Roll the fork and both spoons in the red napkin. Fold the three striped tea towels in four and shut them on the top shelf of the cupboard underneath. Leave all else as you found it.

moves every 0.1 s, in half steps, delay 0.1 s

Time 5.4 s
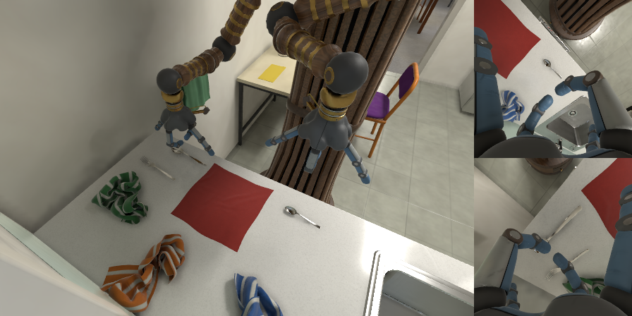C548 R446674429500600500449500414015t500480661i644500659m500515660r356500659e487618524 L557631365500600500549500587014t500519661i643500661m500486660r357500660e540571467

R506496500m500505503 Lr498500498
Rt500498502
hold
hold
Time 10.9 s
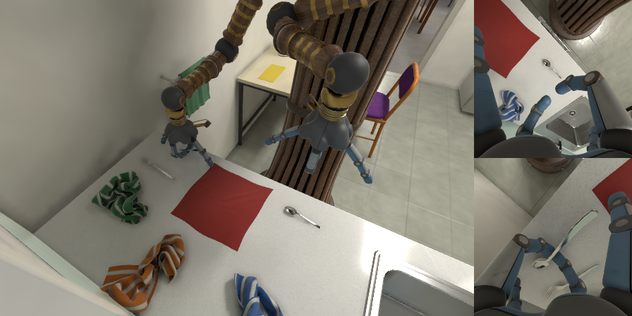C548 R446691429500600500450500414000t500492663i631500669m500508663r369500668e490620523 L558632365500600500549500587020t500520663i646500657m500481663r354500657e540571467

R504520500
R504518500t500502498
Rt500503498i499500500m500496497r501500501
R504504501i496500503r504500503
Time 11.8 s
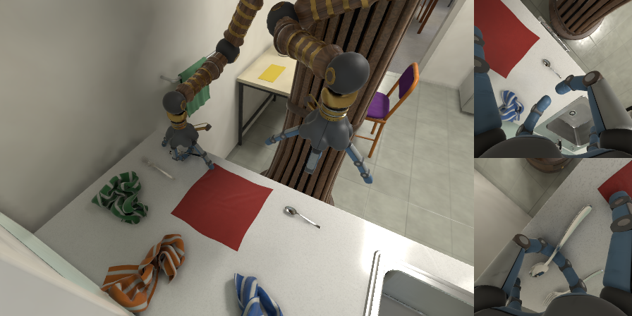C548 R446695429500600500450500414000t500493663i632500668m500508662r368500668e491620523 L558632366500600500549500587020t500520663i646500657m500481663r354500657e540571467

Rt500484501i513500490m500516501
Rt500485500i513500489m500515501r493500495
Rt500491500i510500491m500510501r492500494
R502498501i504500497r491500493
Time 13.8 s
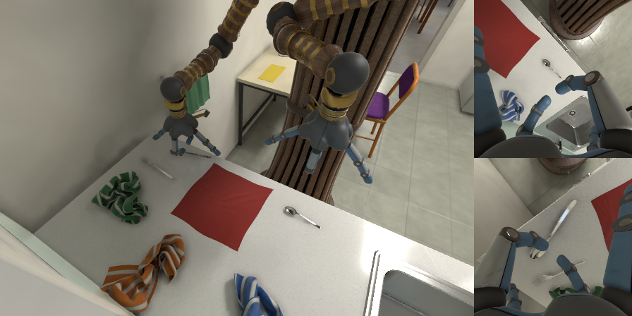C548 R447681429500600500469500405030t500475663i646500657m500525663r355500659e483616526 L558632366500600500549500587020t500520663i646500657m500481663r354500657e540571467

hold
hold
Rt500497503i498500502m500504503r500500499
Rt500479513i490500508m500522513r508500506
Rt500449520i477500516m500547520r521500514
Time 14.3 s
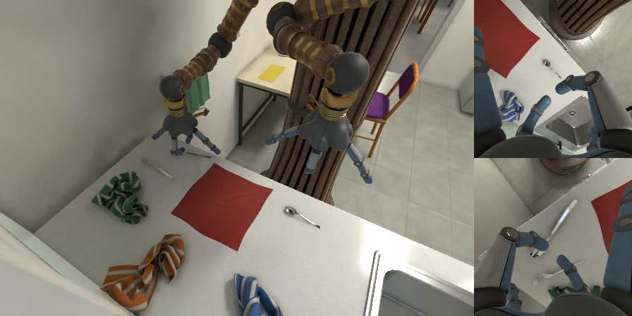C548 R447680429500600500470500404030t500475663i646500657m500525663r355500659e483615526 L558632365500600500549500587020t500520663i646500657m500481663r354500657e540571467

Rt500434514i469500518m500567514r523500514
Rt500439503i473500514m500561504r518500509
Rt500461496m500543496r509500503
Rm500522496r507500501
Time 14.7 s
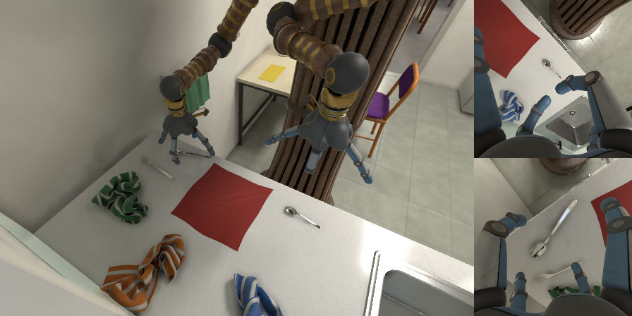C548 R447680429500600500470500405160t500409682i617500676m500588683r383500678e483615526 L558632366500600500549500587020t500520663i646500657m500481663r354500657e540571467

Rr504500500
hold
R504498501500502500500t500511500i494500500m500494500r506500500
R504498501500506500500t500514500i488500500m500488500r511500500
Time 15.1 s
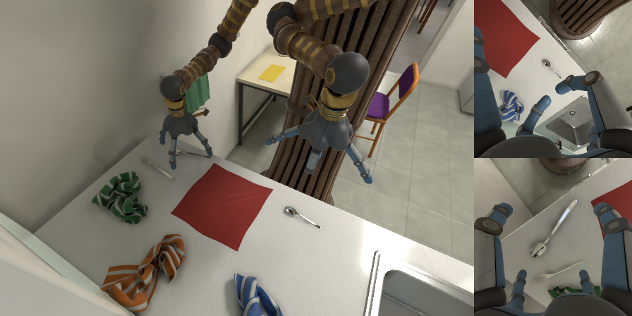C548 R447680429500600500470500405195t500390679i610500679m500610679r390500679e483615526 L558632366500600500549500587020t500520663i646500657m500481663r354500657e540571467

R504500501500510500500i488500500m500488500r511500500
R504502501500514500500t500507500i489500500m500489500r510500500
R503502503502516501500t500505500i489500500m500489500r510500499
R503502503502516501500t500504500i489500500m500489500r510500499
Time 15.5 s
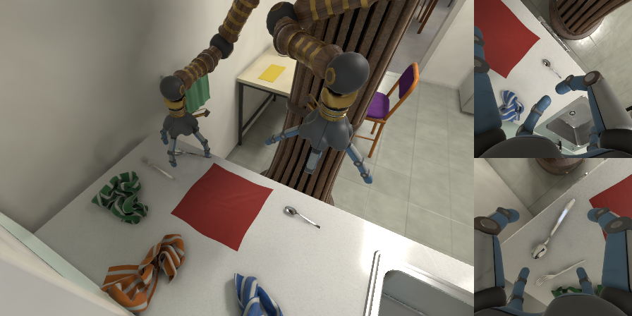C548 R447681429500600500464500407172t500404679i597500679m500596679r403500680e485617526 L558632366500600500549500587020t500520663i646500657m500481663r354500657e540571467

R503502503500516500500t500505500i489500500m500489500r510500500
R503502503499518502500t500506500i489500500m500489500r512500500
R503502503499518502500t500507500i489500500m500489500r512500500
R504502501500516500500t500508500i489500500m500489500r511500500
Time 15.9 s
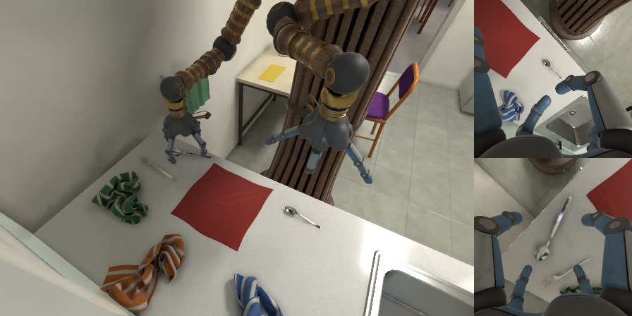C548 R447681430500600500452500412153t500411679i584500679m500583679r415500679e488619525 L558632365500600500549500587020t500520663i646500657m500481663r354500657e540571467

R503502503500516500500t500509500i489500500m500488500r512500500
R502502505500516500500t500509500i488500500m500488500r512500500
R503502503500518500500t500509500i488500500m500488500r512500500
R504502501500518500500t500509500i488500500m500488500r512500500
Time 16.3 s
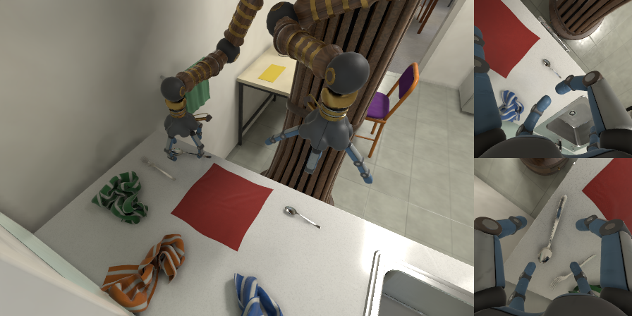C548 R447682430500600500441500419128t500421679i571500679m500569679r430500679e492620524 L558632365500600500549500587020t500520663i646500657m500481663r354500657e540571467

R505502504502516501500t500509500i488500500m500488500r512500500
R503502503502516501500t500511500i488500500m500488500r512500500
R503502503500516500500t500512500i487500500m500487500r512500500
R503502503500516500500t500512500i487500500m500487500r512500500
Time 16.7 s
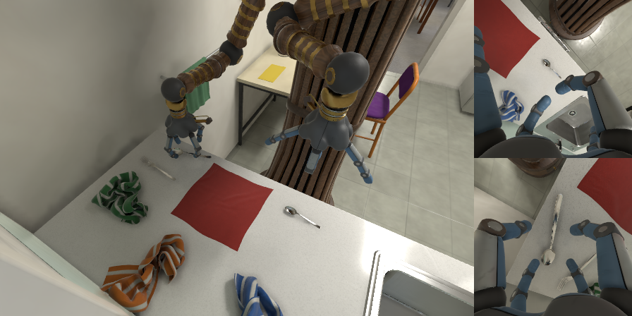C548 R447683431500600500432501427107t500431679i558500679m500557679r442500679e495622522 L558632366500600500549500587020t500520663i646500657m500481663r354500657e540571467

R503502503499516502500t500512500i487500500m500487500r512500500
R504502501499514502500t500513500i487500500m500487500r513500500
R504500501500510500500t500513500i487500500m500487500r513500500
R504500501500508500500t500513500i487500500m500488500r513500500
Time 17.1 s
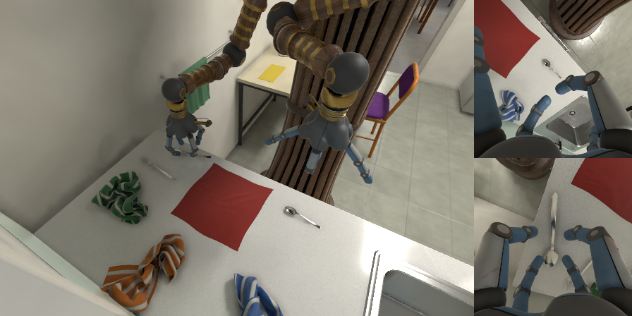C548 R447684431500600500423500436073t500448679i541500679m500540679r458500679e499624521 L558632366500600500549500587020t500520663i646500657m500481663r354500657e540571467

Rt500513500i494500500m500494500r506500500
Rt500513499i495500499m500496499r506500499
Rt500502499i495500498m500496498r504500498
Rt500503498i491500497m500492497r510500497
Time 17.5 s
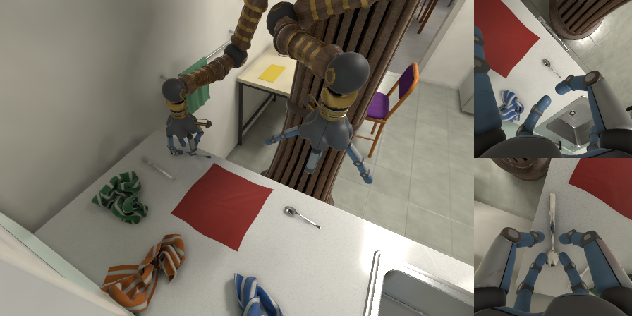C548 R447684431500600500421500439048t500463679i531500680m500531679r468500679e500624521 L558632365500600500549500587020t500520663i646500657m500481663r354500657e540571467

Rt500504500i499500500m500499500r501500500
Rt500503501
Rt500503501
Rt500500499i499500500m500499500r501500500
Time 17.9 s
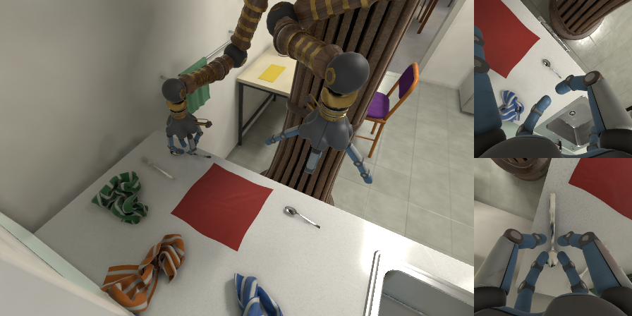C548 R447684431500600500421500439038t500469678i527500678m500527678r473500678e500624521 L558632366500600500549500587020t500520663i646500657m500481663r354500657e540571467

R502502501t500503498i494500497m500494497r506500497e493498502
R502508501t500501500i499500500m500499500r501500500
R504514501t500504499i496500498m500496498r504500498
R504516501t500505499i495500498m500495498r505500498
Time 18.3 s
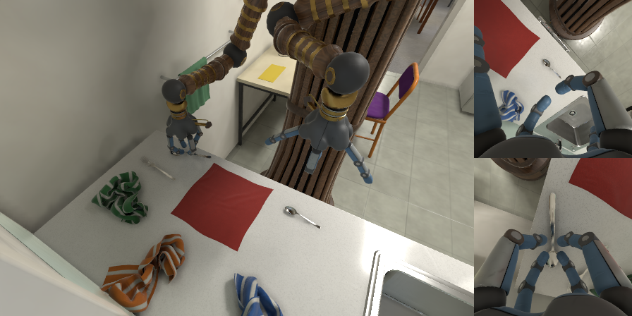C548 R447685431500600500421500439035t500471677i525500677m500525677r475500677e499624521 L558632365500600500549500587020t500520663i646500657m500481663r354500657e540571467

R504518501t500500501i504500501m500504501r497500501
R504518501
R502516501r494500503
R502512501
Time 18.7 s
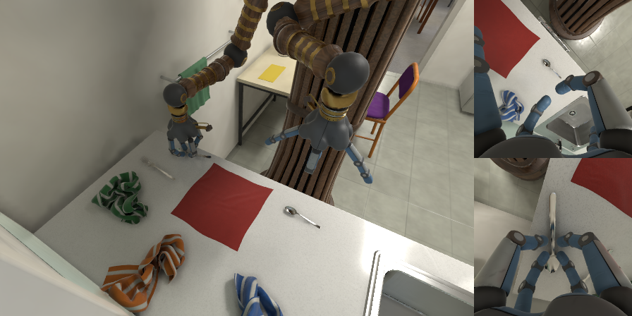C548 R447690431500600500421500439034t500472678i526500677m500526677r474500677e500624521 L558632366500600500549500587020t500520663i646500657m500481663r354500657e540571467

R504508501i501500501m500501501
R504504501
hold
R503500499
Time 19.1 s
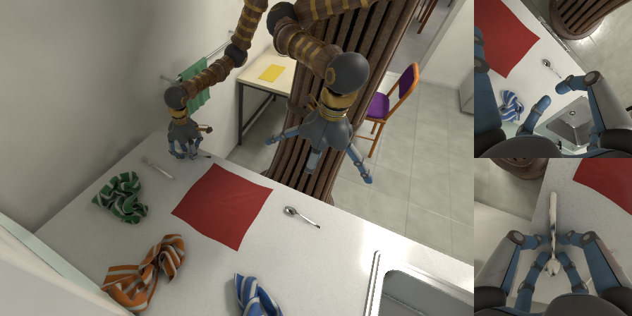C548 R447692432500600500421500439037t500472679i529500679m500529679r472500679e500624521 L558632365500600500549500587020t500520663i646500657m500481663r354500657e540571467

Rr499500500
hold
Rt500503500i497500500m500497500r503500500
Rt500505500i495500500m500495500r504500500
Rr505500500
Rt500505500i495500500m500495500r505500500
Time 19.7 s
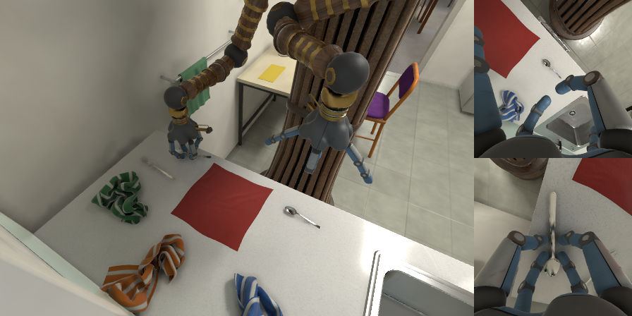C548 R447692431500600500421500439033t500474679i527500679m500526679r473500679e500624521 L558632365500600500549500587020t500520663i646500657m500481663r354500657e540571467

Rt500505500i495500500m500495500r505500500
Rt500505500i495500500m500495500r505500500
Rt500505500i495500500m500495500r505500500
Rt500505500i495500500m500495500r505500500
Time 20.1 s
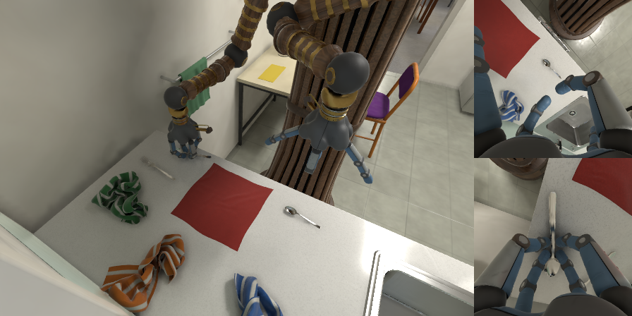C548 R447692431500600500421500439021t500480679i521500679m500521679r479500679e500624521 L558632366500600500549500587020t500520663i646500657m500481663r354500657e540571467

Rt500505500i495500500m500495500r505500500
Rt500501500i499500500m500495500r505500500
Rt500499500m500494500r505500500
Rm500499499r506500499
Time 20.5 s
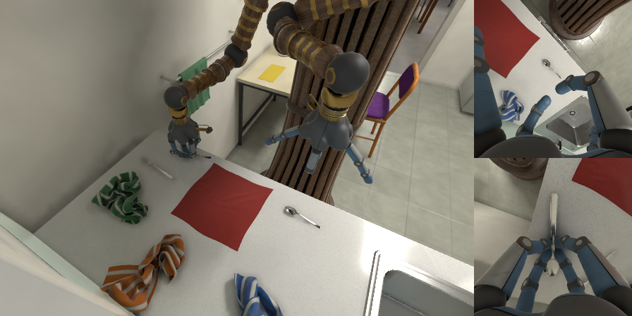C548 R447692431500600500421500439012t500484679i517500680m500516679r484500679e500624521 L558632366500600500549500587020t500520663i646500657m500481663r354500657e540571467

Rt500505498i494500497m500496497r504501497
Rt500510495i487500493m499489493r510501493
Rt500514493i481500490m499483490r515501490
Ri484500491m499484491r514500491
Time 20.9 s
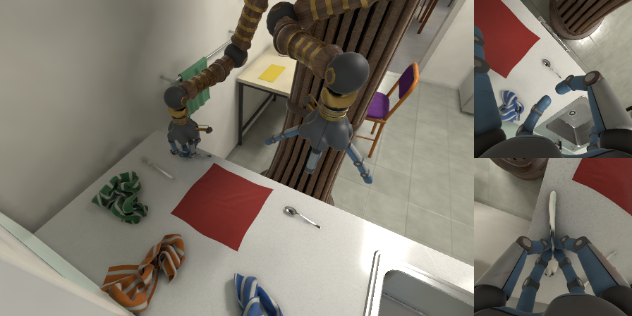C548 R447692431500600500421500439006t500487678i514500677m501512677r489500677e500624521 L558632366500600500549500587020t500520663i646500657m500481663r354500657e540571467

hold
Rt500496502i503500503m501502503r498500503
Ri500500503m501500503r500500503
Rm500498502
